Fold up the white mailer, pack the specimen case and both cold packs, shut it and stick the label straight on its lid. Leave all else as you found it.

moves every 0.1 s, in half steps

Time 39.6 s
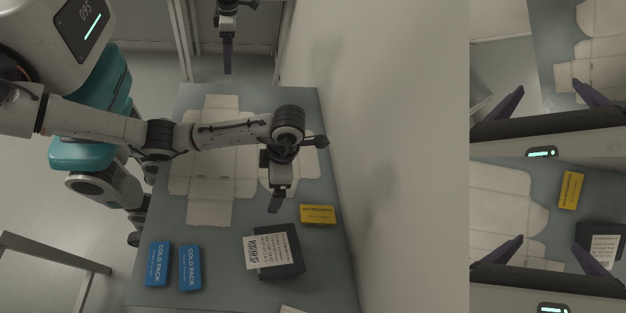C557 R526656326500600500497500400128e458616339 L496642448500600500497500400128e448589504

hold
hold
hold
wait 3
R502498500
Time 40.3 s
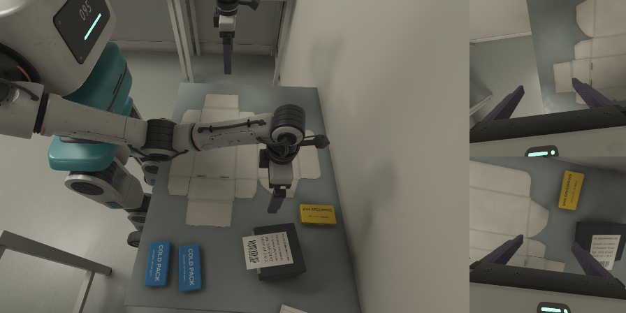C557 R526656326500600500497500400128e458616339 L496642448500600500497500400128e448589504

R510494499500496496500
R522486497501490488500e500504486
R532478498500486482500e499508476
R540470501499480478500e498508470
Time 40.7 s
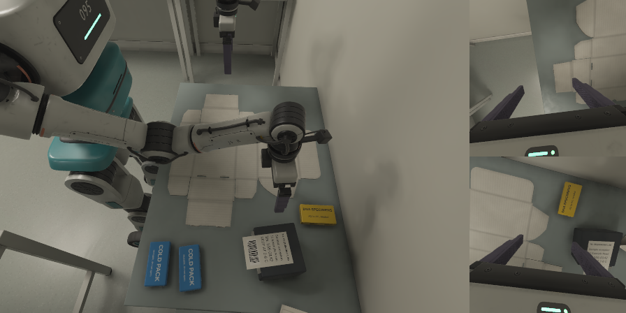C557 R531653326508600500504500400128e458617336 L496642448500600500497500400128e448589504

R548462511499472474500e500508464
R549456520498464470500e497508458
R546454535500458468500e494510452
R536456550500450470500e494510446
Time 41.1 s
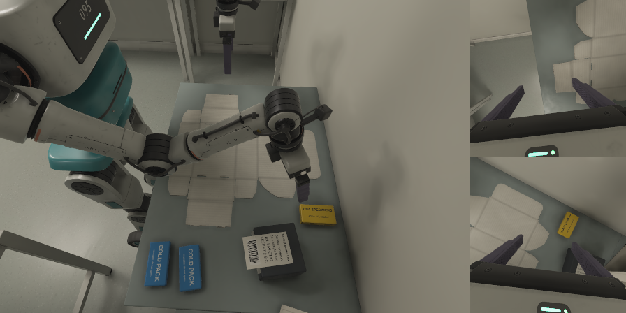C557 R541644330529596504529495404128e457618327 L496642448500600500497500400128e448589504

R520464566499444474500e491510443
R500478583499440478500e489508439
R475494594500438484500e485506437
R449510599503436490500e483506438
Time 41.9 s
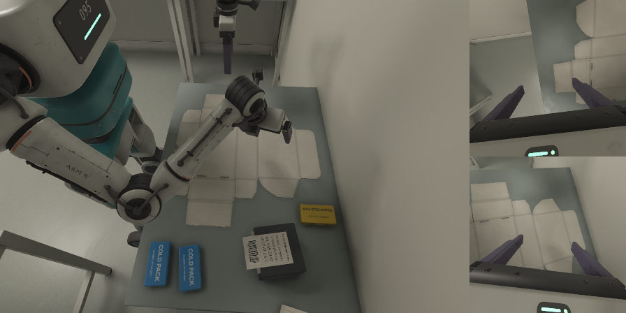C557 R522647367525589537593489464128e451620302 L496642448500600500497500400128e448589504

R383548550508456517500e481498456
R392540537508464519500e484498464
R406532525508472517500e487496471
R427522515506480515500e489496479
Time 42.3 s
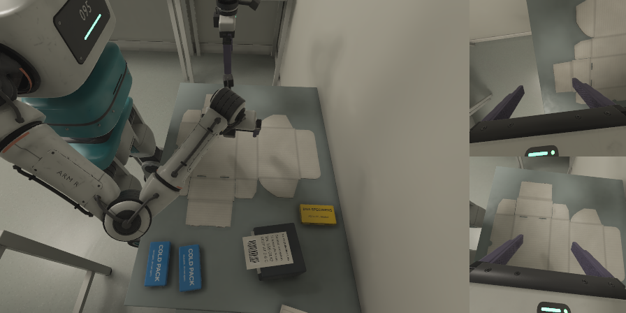C557 R498656376502589546600503491128e447620293 L496642448500600500497500400128e448589504

R453514508503488512500e495498489
R478506505503494506500e497500494
hold
hold
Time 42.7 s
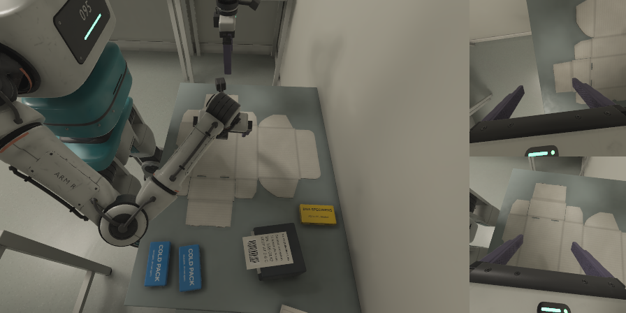C557 R491658377495588547600508497128e447619292 L496642448500600500497500400128e448589504

hold
R500506500500500500460 L484508480500484500460
R500512500500500500460 L465516458500464502460
R500514498500500500460 L446524438500448504460
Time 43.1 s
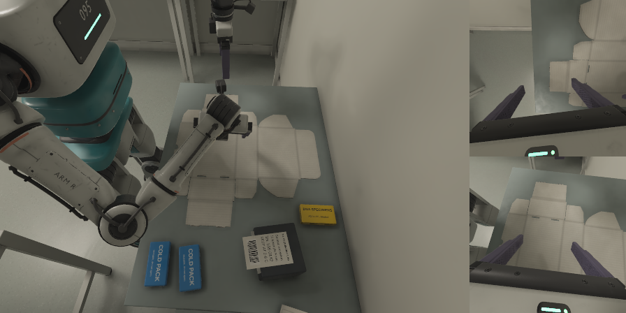C557 R491659377494588547600508497128e446620292 L491644442499600500515500401113e448590503

R502514500 L437528425500436504460
R502514500500500500460 L430532420502430504460e526520467
R500514500500500500460 L430532418502428504460e530518462
R500514500500500498460 L430530418500426504460e533518452
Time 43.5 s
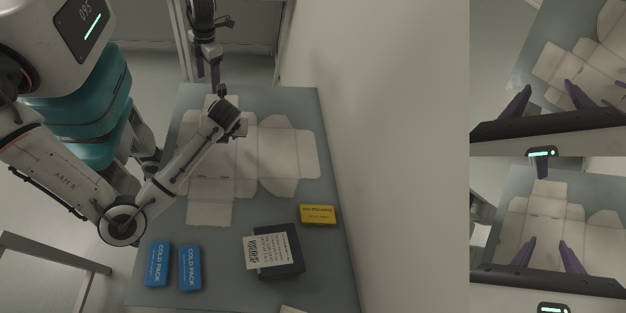C557 R491662377494588547600508497061e445621292 L477651427497600501557502418088e454596496

R500514500498500500460 L428530418501428506460e532524448
R500514498498500500460 L430530418503428506460e535522439
R500514498500500500479 L430532418504428504460e534524432
R500514498 L430530418504428504460e527532424
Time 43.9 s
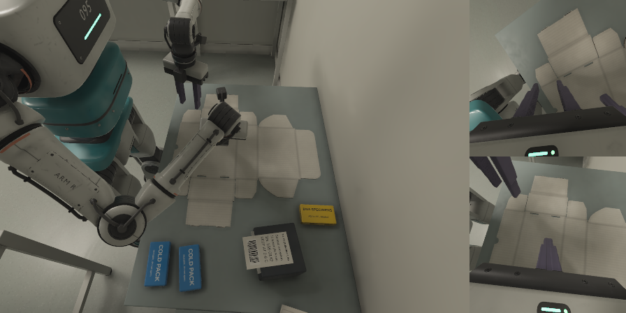C557 R491666377494588547600508497000e445621292 L460658406493600501594507466048e462601482

R500514500 L430532418502432504460e525528421
R500514502 L432536419502454504460e519530419
R500514500 L437540427500478502475
R500514500 L458548453500492500500
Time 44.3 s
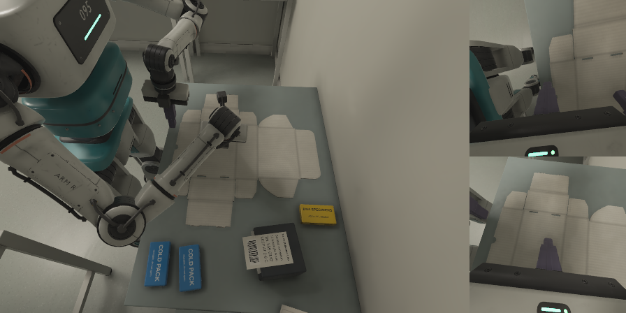C557 R492668377494588547600508497000e444622292 L447665391491600501599509494000e466608464

R500514500 L481552478
R500522500 L495542495
R500532500 L498524500498500500500
R500536500 L500510500
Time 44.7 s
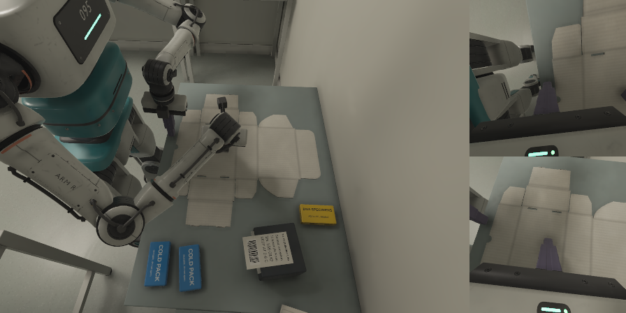C557 R491674377494588547600508497000e442624292 L444674388492600501600509495000e464612461

R500532500
R500520500
R498520498498500500500
hold
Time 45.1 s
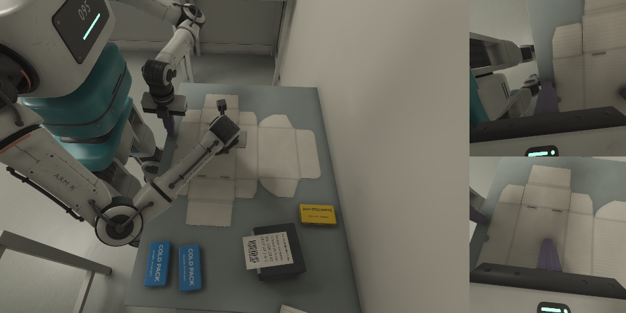C557 R492675377495588548600507497000e442624293 L444675388492600501600508495000e463613461

hold
hold
L506508501
L510516501
R496520498 L510514501
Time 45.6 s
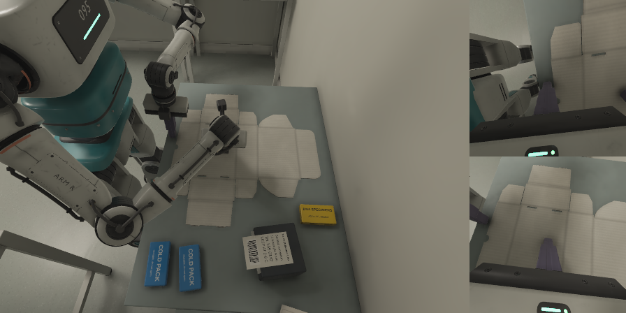C557 R492675377495588548600507497000e442624293 L445677388492600501600508495000e463613462

R492520499 L510506499
R488520499 L514502498
R486520500 L518500498
L514494500
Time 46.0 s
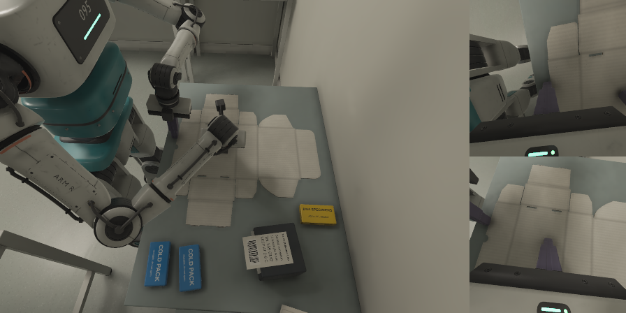C557 R492675377497588548600505497000e441625292 L447677388491600501599510495000e463613462

L514490500
L514486500500498498500
L518482500
L520478500499498494500
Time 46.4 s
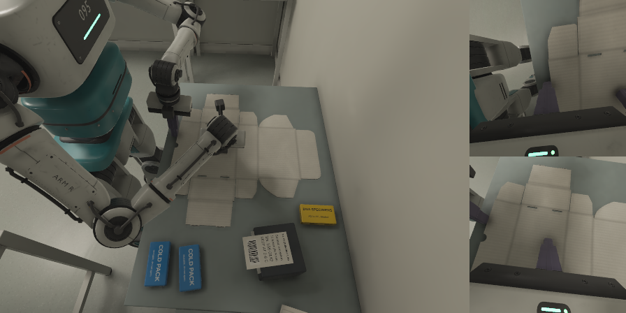C557 R491675377497588548600505497000e441625292 L447674388489599501599511495000e464612462

L522474497499500490500
R486520500 L522472497499500488500
L526472497498498486500
L530472497496498484500
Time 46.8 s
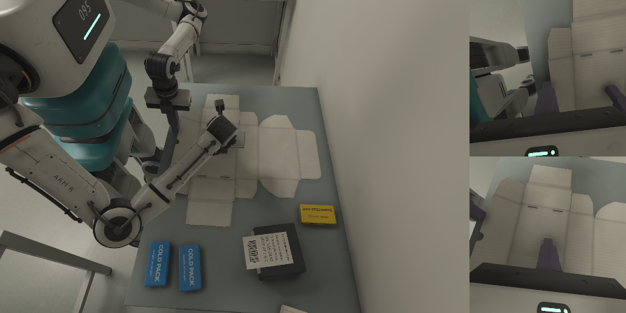C557 R491675377497588548600505496000e441625292 L449669388495600501600505495000e466609462

L536470496494498483500
L548470496488498479500
L560474495479498476500
L572488496477498477500
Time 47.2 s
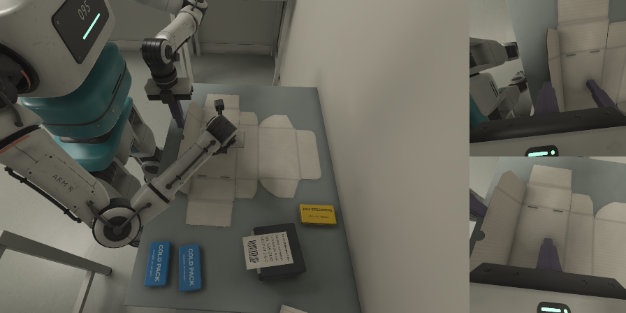C557 R491675377498588547600505496000e441625292 L457662388508599490599491495000e466605466

L576506495477498478500
L572518496476498483500
L564520499474500483500
L560528499476500487500
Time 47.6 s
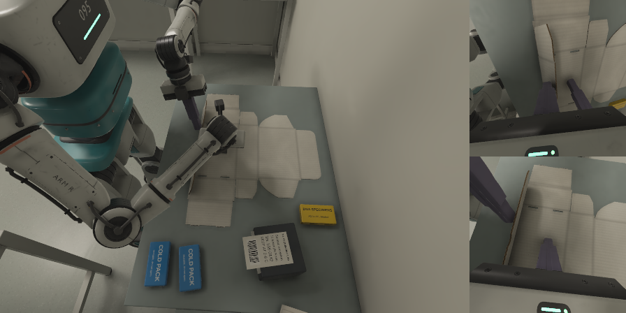C557 R491675377497588548600505496000e441625292 L471665387520594471598479498000e461605479

L552536500483500492500
L538536500489500495500
L524532501
L518526502
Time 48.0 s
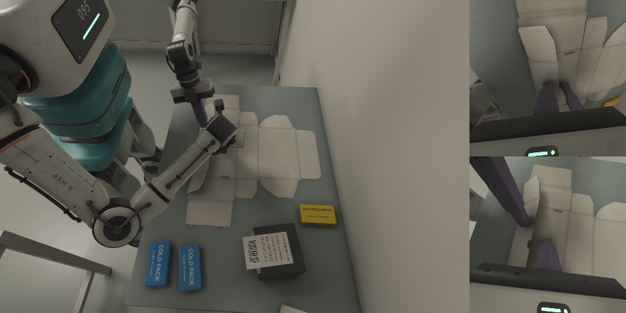C557 R491675377497588547600505496000e441625292 L476669386522591464597476499000e456606485

hold
hold
hold
hold
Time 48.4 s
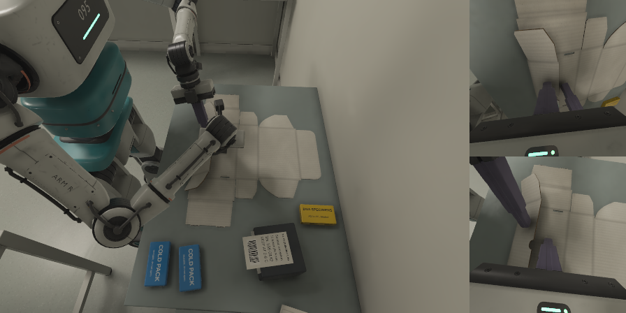C557 R491675377497588548600505496000e441625292 L477670386522591465597476499000e456607485

R492520499 L492488503501500510500
R496520498 L472456503503502522500
R500520498 L456440505501504526500
R504514496 L452436500500512520500
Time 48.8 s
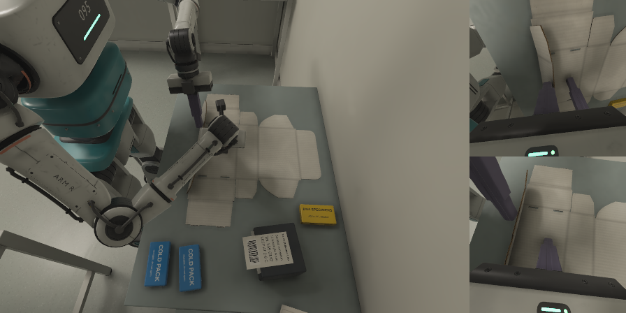C557 R491675377495588548600507497000e441625292 L470660387508593465599491496000e459603485

R511492491 L467448478500544498500
R524466479496502500500 L493462455497576474500
R556454461487508493500 L520484447495592460500
R586460444474516485500 L540510449497594456500
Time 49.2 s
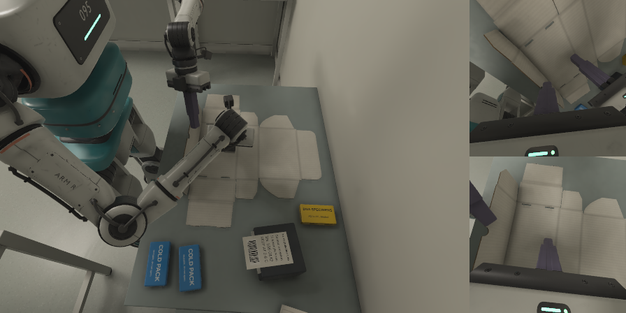C557 R500669370500591541600503492000e445621292 L470654378505592461578472444000e464598480

R603476436468520482500 L539538453497594454500
R609488433467522480500 L525558457496594452500e510502479
R609492433467522480500 L515568460498592452500
R609492433467522478500 L510566465499584454500
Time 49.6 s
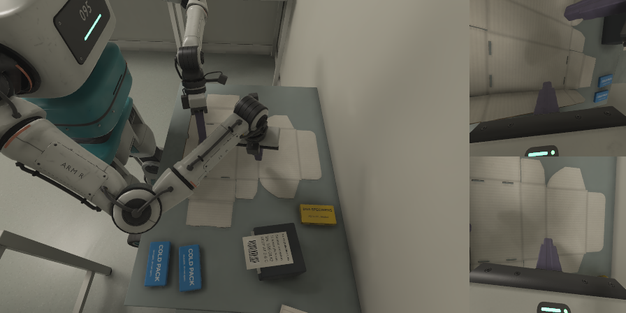C557 R524665356519597516596485477000e454613295 L476667368507589455511454412000e467597474

R611492433469522477500 L506554479498552470500
R611494433471524475500 L502542496
R609504437471522475500 L498536500500502498500
R602518444473520477500 L500532500
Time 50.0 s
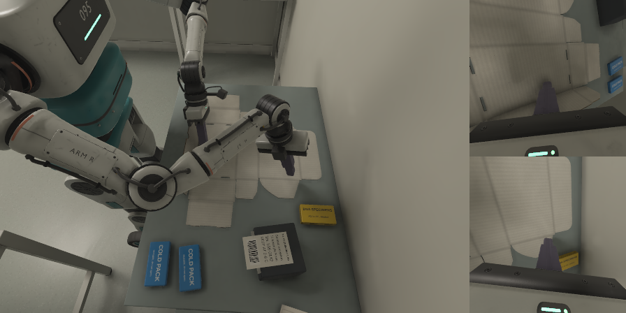C557 R548665341535593490587464468000e462606303 L476676366509588453493453412000e467601472

R578536465482512484500 L500520500
R549550486
R522536495
R506514501
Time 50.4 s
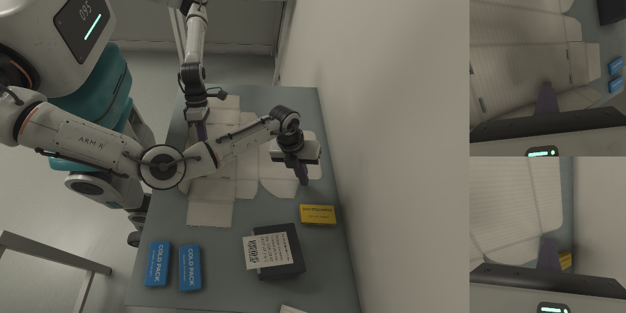C557 R557672338539591484584458467000e465605313 L476676366509588452493453412000e466602472

R500504502
hold
hold
hold
hold
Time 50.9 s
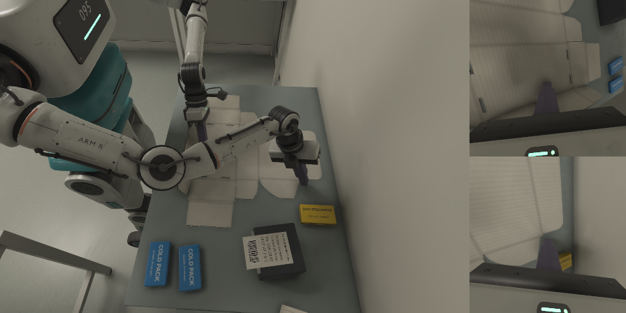C557 R557673338539591484584457467000e465605313 L476676366509588452493453412000e466602472

R498516498502502500500
R494530497
R492524497500502500500 L502512502
R492510501
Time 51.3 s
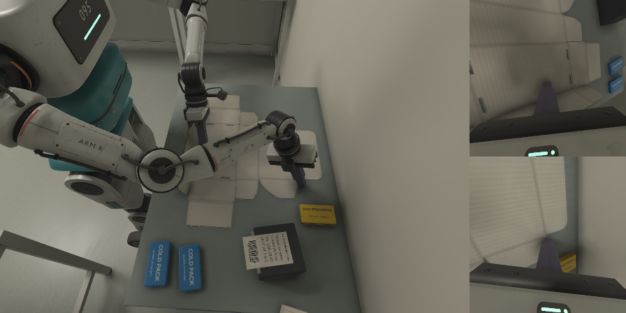C557 R556676338540590484583457465000e464607312 L476676366508588452493453412000e466602472

R488506503 L504512502
R484506504 L506512501
R484500504
R487492506
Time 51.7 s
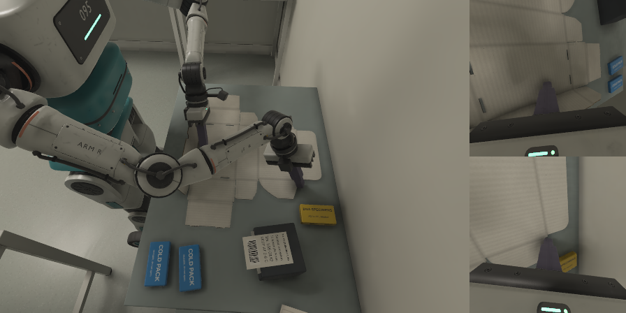C557 R554676338541590483583456465000e463608310 L476676366507588453493453412000e466601472

R489480507
R489470507
R485460506
R479454507
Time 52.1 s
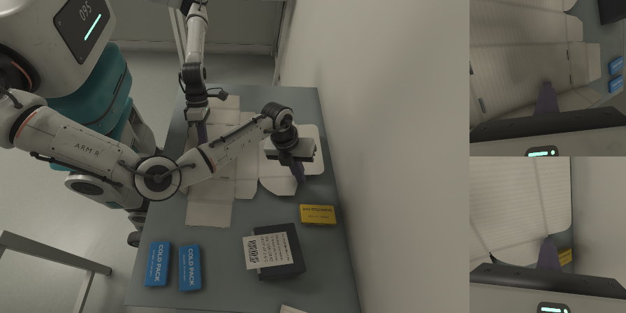C557 R553668338541590483583456465000e463607308 L476676366507588453493453412000e466601472

R471452507e501484474
R465454508
R455454509503498510500
R445456510506498515500
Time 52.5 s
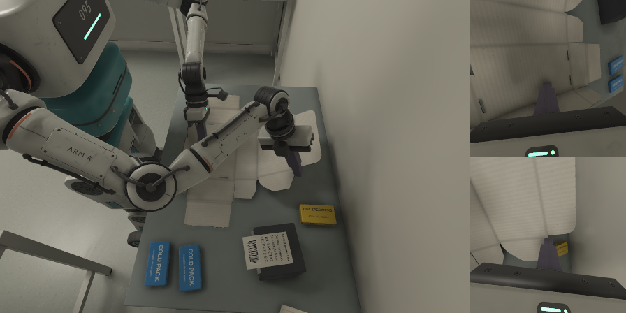C557 R548657338541590484583456465000e463604302 L476676366507588453493453412000e466601472

R439462511507492521500
R437468511509486525500
R439478511509482529500
R439492513508478531500
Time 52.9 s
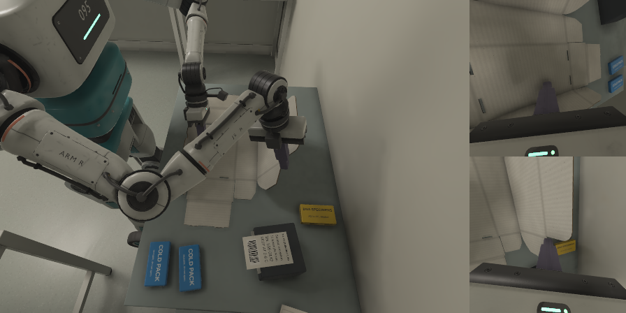C557 R535647339526596492592473471000e462601297 L476676366507588453493453412000e466601472

R439508513508476531500
R439520515508474531500
R446520516505474530500
R446518522503476526500
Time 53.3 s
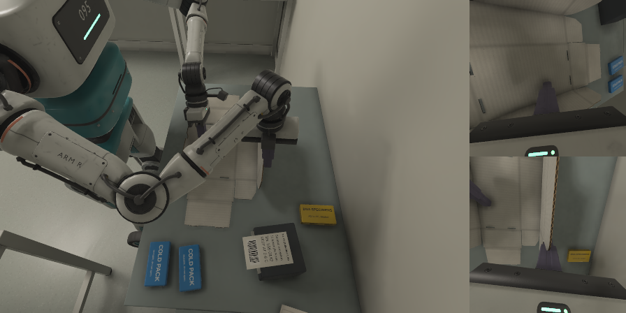C557 R523649341507600499599493488000e462600296 L476676366508588453493453412000e466601472

R446530535502482514500
R449542542500492502500
R453544548500498500500
R466542550
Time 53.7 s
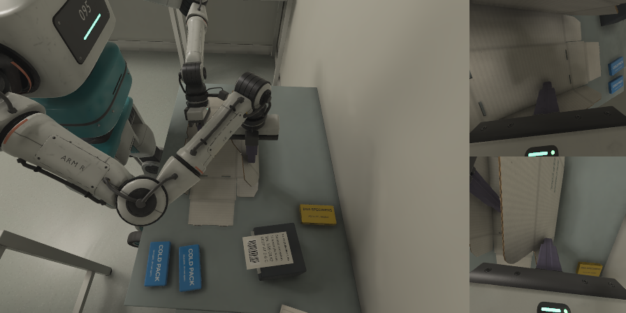C557 R513656350505600500600495494000e459606297 L477676367508588453493453412000e466601472

R493544547500500500500
R519548540
R537550528
R548550518
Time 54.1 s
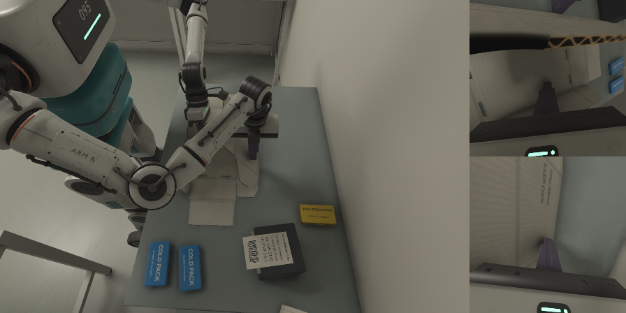C557 R518666358505600499600495494000e461609305 L477676367508588453493453412000e466601472

R553550508
R549548502
R532530498
R514510498
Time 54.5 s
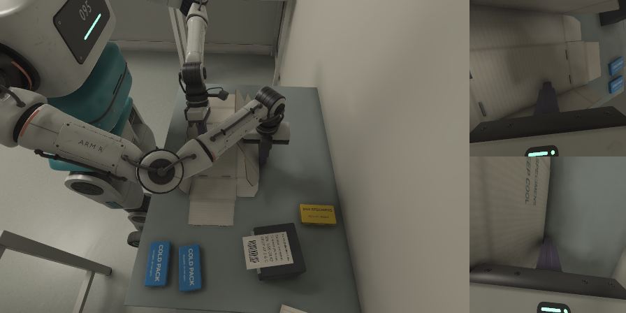C557 R525674359504600500600496494000e463608312 L477676367508588453493453412000e466601472

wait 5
R502502498
hold
R502502498
hold
hold
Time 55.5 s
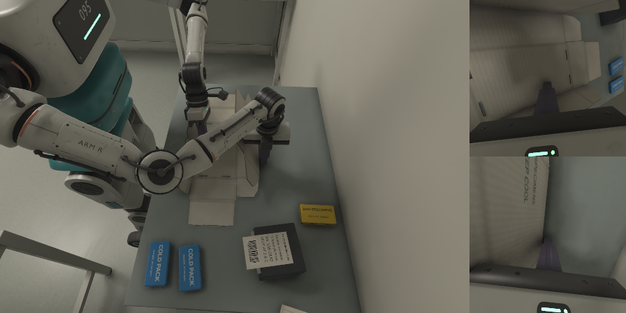C557 R526674358505600500600495494000e463608312 L477676367508588453493453412000e466601472

R501502506500496500500
R501506512500494500500
R501514512
R502520504500498500500
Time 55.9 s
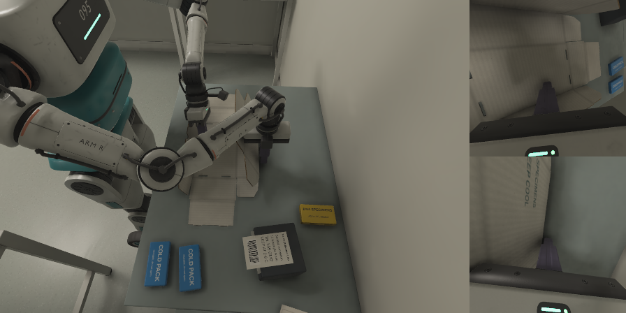C557 R526675360505600500600495496000e463608314 L477676367508588453493453412000e466601472

R500518500
R496512498
R488508499
R482504500
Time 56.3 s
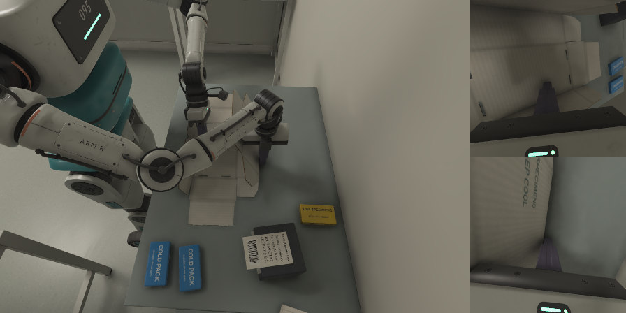C557 R525677360505600500600495497000e463609313 L477676367508588453493453412000e466601472

R484500500
R488496501
R488490503
R488484503
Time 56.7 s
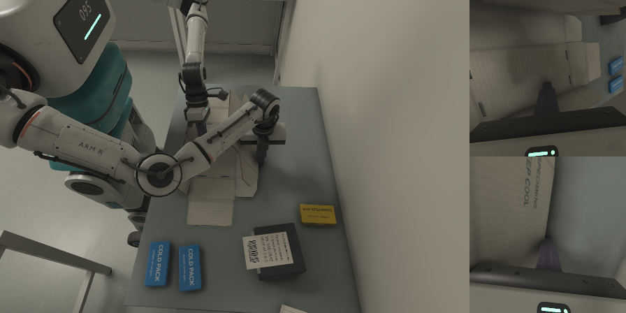C557 R523676360506600500600494496000e462610311 L476676366508588453493453412000e466601472

R486482504
R482480504501498506500
R480476504501498510500
R478474505501500512500
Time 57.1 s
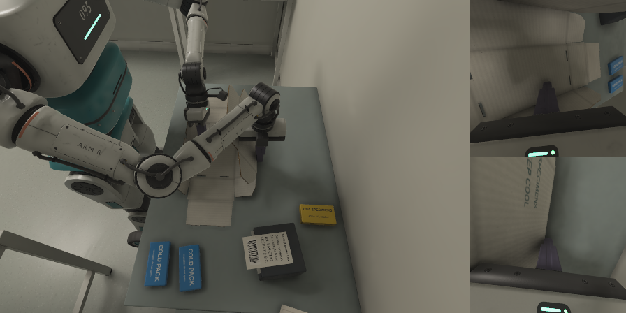C557 R522671360504600500600496497000e463609311 L476676366507588452493453412000e466601472

R476474505502500514500 L506512503
R472474505502500516500
R458474505502498518500
R442474507501498522500e504492496
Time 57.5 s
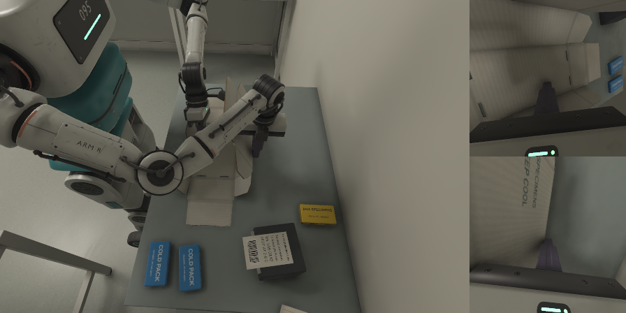C557 R517665360495600500600505497000e464606311 L476676366508588452493453412000e466601472

R430486506501500528500e503490494 L508512503501496492500
R426504507502498530500e501494494 L508512503502494484500
R430516504502498530500e501494494 L508510503501492478500
R432524502501500530500e503492494 L508510503501492476500
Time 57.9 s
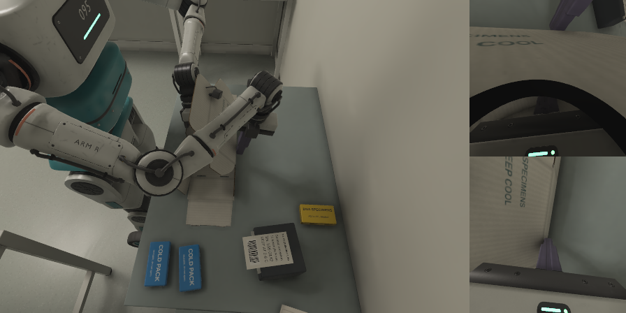C557 R503663361477597501597523497000e465604309 L476676366518586453491453412000e465604472

R438538501501500526500e499500494 L510512503503492477500
R448548500500500520500e494514497 L510510503504490479500
R462548498499500512500 L512510503502492482500
R478542499 L512512503501494488500
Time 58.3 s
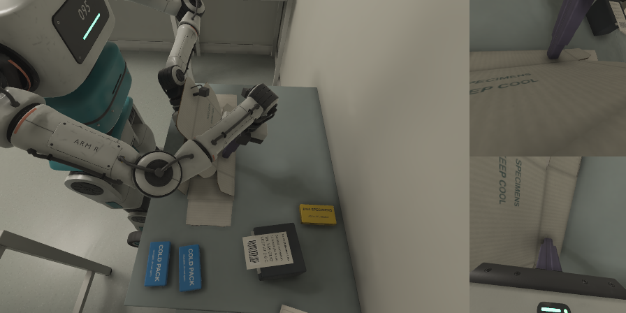C557 R493669362463593502593537497000e464605308 L476676366533582454487456411000e463609471

R484536498 L512512503501496494500
hold
hold
R490530497
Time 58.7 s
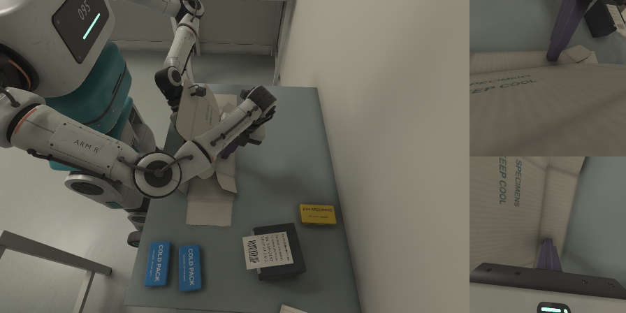C557 R492670362463593502593537497000e464606308 L476675366536581454487456411000e462610471

hold
R492526497
R508506497
R528478497500500496500
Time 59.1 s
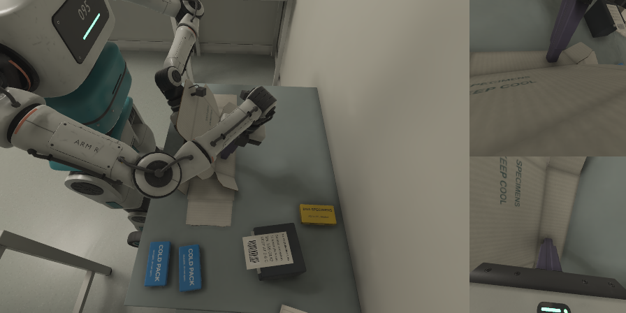C557 R492670362462593502593538497000e464606309 L476675366536582454487456411000e462610471

R554464496499500488500 L510512503
R568464496500500484500 L502512504
R576482499500500484500 L498512504
R580502497500500486500 L496512502
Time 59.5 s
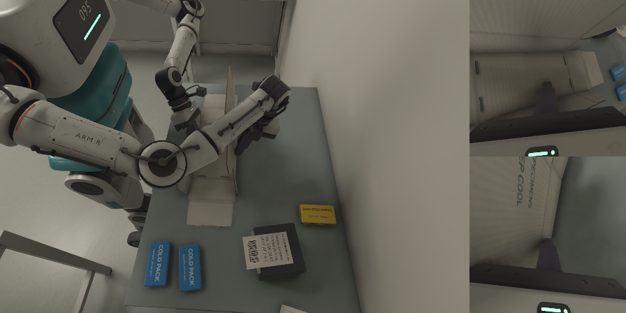C557 R504663361470595501595530497000e467599312 L477675366536581454487456411000e462610471

R564508480509500487500 L494498503
R541502457524500485500 L496480504
R525500441540504483500 L520480530501502512500
R517500442554508482500 L550492565501508528500
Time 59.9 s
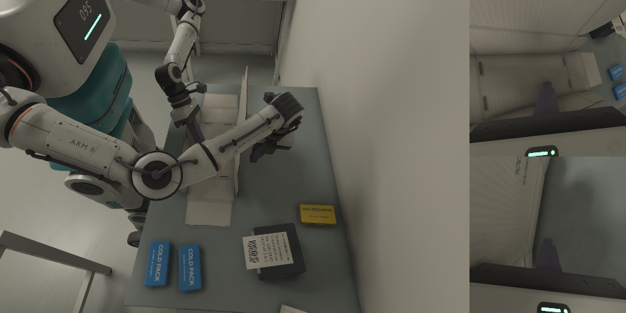C557 R516664353482597518598519500000e464600302 L478673369533583455488456411000e463606473

R512502444560508479500 L552500564497506529500
R505506443562508477500 L528506529
R500506448556508477500 L503520506
R499506456542508481500e431526448 L498530500
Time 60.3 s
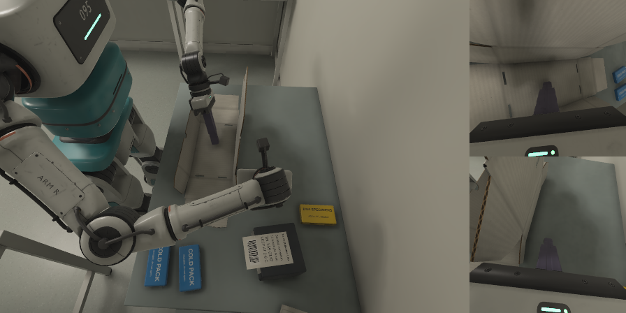C557 R518665342497583555600504499000e446610280 L485674377521586453491454412000e463599482

R499504474527506489500e458512471 L500526502
R501504490 L500518502
hold
hold
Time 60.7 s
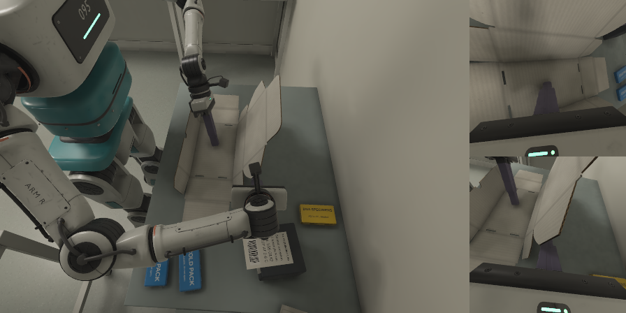C557 R517665337505573568600497496000e441611276 L484676377522585453491453412000e462600482

hold
R500500500500500500500
hold
R488506487498504498500
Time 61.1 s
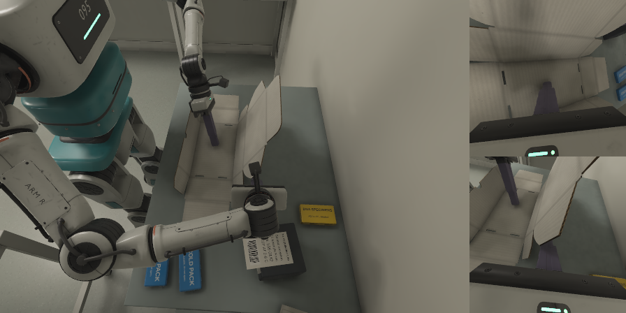C557 R517665337505573568600497495000e441611276 L484676377521585453491453412000e462600482

R468510468497510494500
R449510464495514489500
R439504475492512483500
R435502494491508479500
